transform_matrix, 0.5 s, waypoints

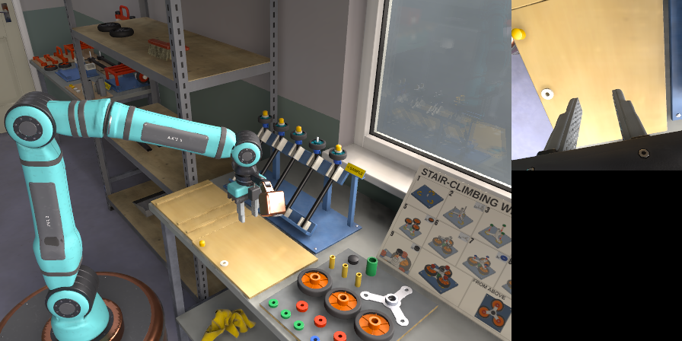R 444 422 131, 0 0 -100, 18 98 0, 38. Base. Camera 1237 -387 924, -60 63 -49, 74 68 -2
matrix: -0.984 0.176 -0.001 0.444 0.176 0.984 0.004 0.422 0.001 0.003 -1.000 0.131; gripper: 0.038
base: 0.000 0.000 0.000

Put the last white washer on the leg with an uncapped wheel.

matrix: -0.984 0.176 0.002 0.443 0.176 0.984 0.000 0.313 -0.002 0.000 -1.000 0.052
